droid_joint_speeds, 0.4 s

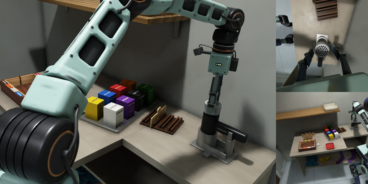R joints -15 51 -44 65 34 76 52, 640 -82 169, 0 -1 -100, 98 21 0, 73. Torso joints 320. Base. Camera -168 -334 556, 75 52 -41, 59 -81 5

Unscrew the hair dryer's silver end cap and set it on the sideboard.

[-0.15, 0.15, -0.39, -0.02, 0.32, 0.13, 1.91, 0.47, 0.000, 0.000, 0.000, 0.000]
